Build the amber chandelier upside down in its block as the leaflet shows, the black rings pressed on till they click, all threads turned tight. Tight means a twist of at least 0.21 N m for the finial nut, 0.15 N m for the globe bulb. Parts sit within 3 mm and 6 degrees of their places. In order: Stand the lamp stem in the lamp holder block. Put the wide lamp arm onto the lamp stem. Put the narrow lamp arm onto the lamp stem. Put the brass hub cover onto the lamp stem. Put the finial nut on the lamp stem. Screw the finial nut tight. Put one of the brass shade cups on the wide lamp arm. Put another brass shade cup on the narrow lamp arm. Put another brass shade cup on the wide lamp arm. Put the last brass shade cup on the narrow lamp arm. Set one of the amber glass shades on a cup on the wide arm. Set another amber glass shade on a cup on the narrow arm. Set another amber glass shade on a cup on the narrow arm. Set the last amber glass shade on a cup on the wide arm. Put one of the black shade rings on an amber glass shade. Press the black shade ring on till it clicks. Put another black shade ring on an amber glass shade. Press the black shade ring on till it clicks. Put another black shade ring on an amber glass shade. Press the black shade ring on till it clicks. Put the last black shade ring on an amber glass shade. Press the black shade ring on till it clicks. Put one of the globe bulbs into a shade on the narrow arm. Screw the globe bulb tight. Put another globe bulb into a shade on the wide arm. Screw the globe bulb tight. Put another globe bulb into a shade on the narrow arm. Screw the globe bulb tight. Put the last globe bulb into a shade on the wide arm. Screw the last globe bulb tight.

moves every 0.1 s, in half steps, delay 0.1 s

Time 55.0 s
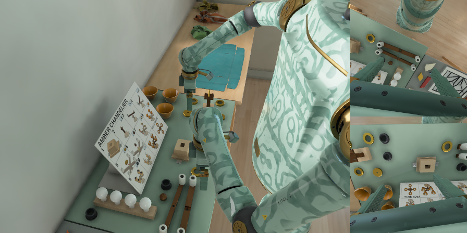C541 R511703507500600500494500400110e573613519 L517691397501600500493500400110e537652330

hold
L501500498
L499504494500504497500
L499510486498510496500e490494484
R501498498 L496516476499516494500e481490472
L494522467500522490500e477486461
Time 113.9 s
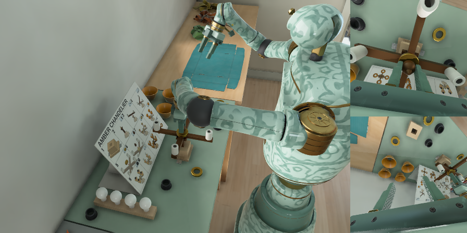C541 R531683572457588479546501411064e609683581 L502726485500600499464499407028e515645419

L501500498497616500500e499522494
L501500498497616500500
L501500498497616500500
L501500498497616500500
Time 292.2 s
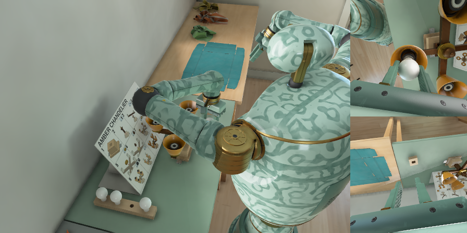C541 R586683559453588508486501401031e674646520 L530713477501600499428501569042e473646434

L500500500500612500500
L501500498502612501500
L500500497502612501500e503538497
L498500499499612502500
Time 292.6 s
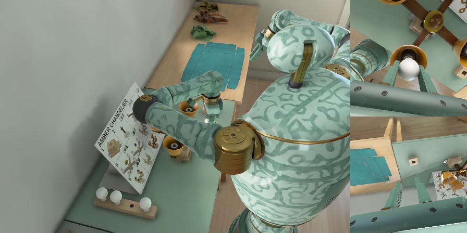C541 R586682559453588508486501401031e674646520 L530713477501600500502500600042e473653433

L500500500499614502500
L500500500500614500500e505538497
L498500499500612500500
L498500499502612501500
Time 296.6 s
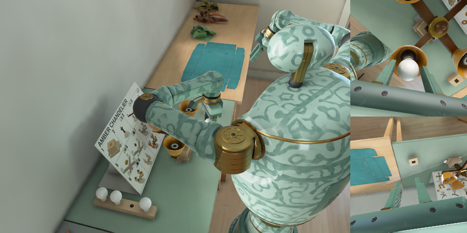C541 R586682559452588508486501401031e674646520 L530714477500600500464500593058e473651433

L500498500500388500500
L500498500500394500500
L498498499500424500500
L498498499500456500460
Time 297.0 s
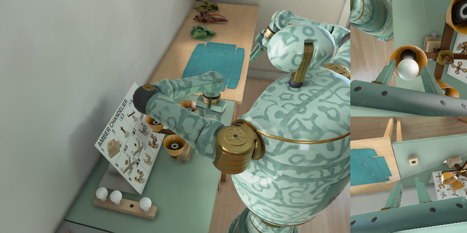C541 R586683559453588508486501401031e674646520 L530714477500600500407500538058e474642434

L501500498500482500460
L501500498500496500460
L498500499500500500490
L498500499500500500490
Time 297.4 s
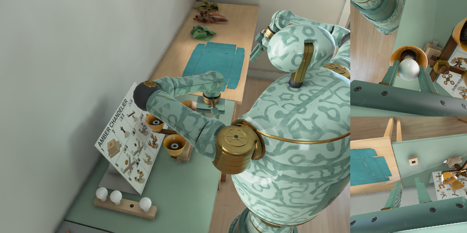C541 R586682559452588508486501401031e674646520 L530714477500600499402500518043e475640435

L500500500500502500490
hold
L500500500500500500500
hold
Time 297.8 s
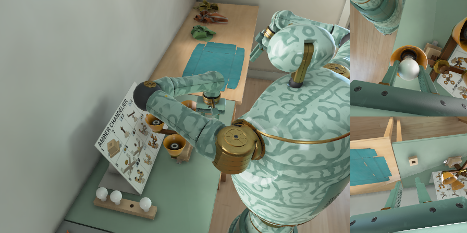C541 R586682559452588508486501401031e674646520 L530714477500600499402500519043e475640435

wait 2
L498500499500546500500e494522498
L498500499500592500500
L500500500500612500500
L500500500500612500500
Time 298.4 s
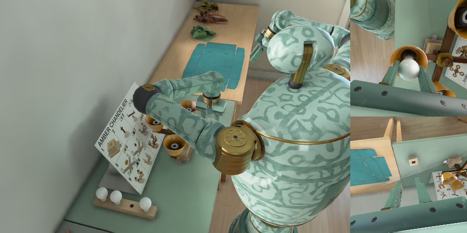C541 R586683559453588508486501401031e674647520 L530714477500600500413500549043e474644434

L501500498500612500500
L501500498500612500500
L501500498499614502500e501540496
L501500498499614502500
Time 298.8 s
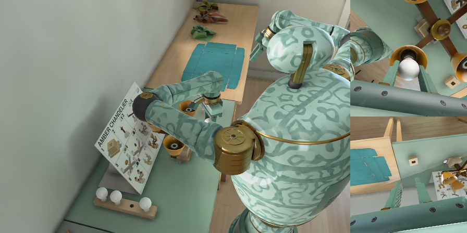C541 R586682559453588508486501401031e674647520 L530714477501600500477501597043e473651433

L500500497500612500500
L500500497500612500500
L500500500500612500500
L500500500499614502500e507540498
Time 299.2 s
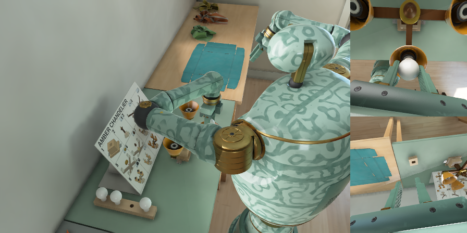C541 R586683559453588508486501401031e674646520 L530714477500600500556500583043e473659432

L500500500499612502500
L498500499500612500500
L498500499500612500500
L498500499500612503500e513538497
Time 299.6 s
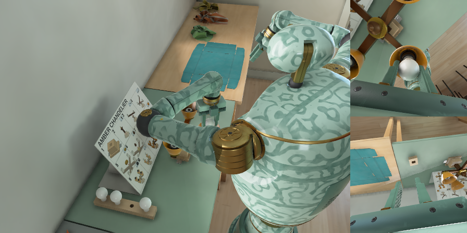C541 R586683559452588508486501401031e674646520 L530714477501600499599499515043e474667431

L500500500500614503500
L500500500500612503500
L500500500502614501500
L497500500502612501500e515536497
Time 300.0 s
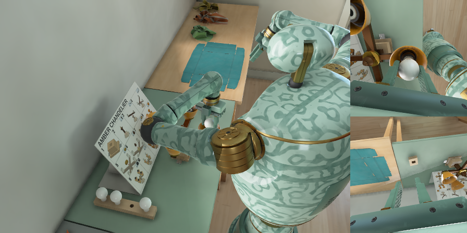C541 R586682559453588508486501401031e674646520 L530714477501600499578498437043e477675431

L499500502502614501500
L500500500502608501500
L500500500502576501500
L500500500502542501515
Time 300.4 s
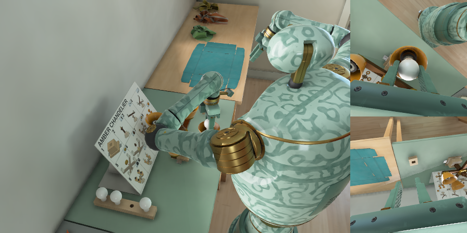C541 R586682559453588508486501401031e674646520 L530714477501600499507499400043e480682430

L500500500502518501500e508510499
hold
hold
hold
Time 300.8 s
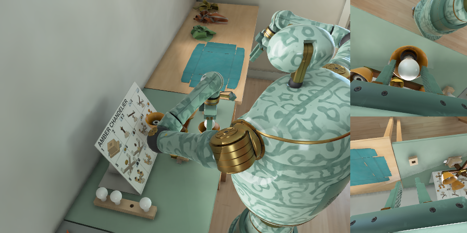C541 R586682559452588508486501401031e674646520 L530714477500600499487499401058e482684430

hold
L500498500500452500500
L501498498500406500500
L500500497500386500500e482466503
